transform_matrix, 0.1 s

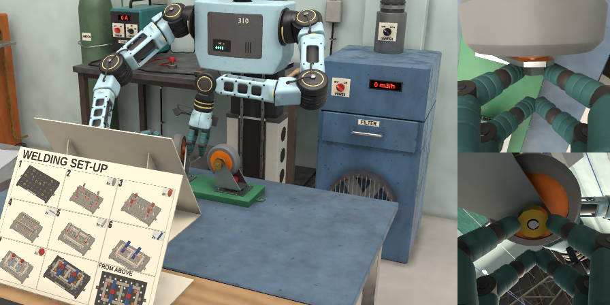R 414 -105 920, -25 97 8, -80 -25 55, 20, tips 18 -18 130, 19 18 131, -19 7 129, -19 -3 129. L 377 -12 906, 4 -17 -99, -97 -25 0, 13, tips 18 15 130, 19 -14 131, -19 -4 130, -19 7 130. Base. Camera 1913 783 1495, -86 -38 -33, -41 91 1
right matrix: -0.547 -0.800 -0.246 0.414 -0.073 -0.247 0.966 -0.105 -0.834 0.546 0.077 0.920; gripper: 0.020; thumb: 0.018 -0.018 0.130; index: 0.019 0.018 0.131; middle: -0.019 0.007 0.129; ring: -0.019 -0.003 0.129
left matrix: 0.251 -0.967 0.040 0.377 -0.952 -0.254 -0.168 -0.012 0.172 0.005 -0.985 0.906; gripper: 0.013; thumb: 0.018 0.015 0.130; index: 0.019 -0.014 0.131; middle: -0.019 -0.004 0.130; ring: -0.019 0.007 0.130
base: 0.000 0.000 0.000

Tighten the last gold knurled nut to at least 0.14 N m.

right matrix: -0.678 -0.697 -0.234 0.417 -0.113 -0.216 0.970 -0.105 -0.726 0.684 0.068 0.918; gripper: 0.005; thumb: 0.018 -0.002 0.123; index: 0.019 -0.008 0.118; middle: -0.019 -0.015 0.117; ring: -0.019 0.018 0.116
left matrix: 0.250 -0.967 0.042 0.377 -0.953 -0.253 -0.166 -0.012 0.172 0.002 -0.985 0.906; gripper: 0.000; thumb: 0.018 0.000 0.124; index: 0.022 0.013 0.117; middle: -0.019 0.019 0.116; ring: -0.019 -0.016 0.117
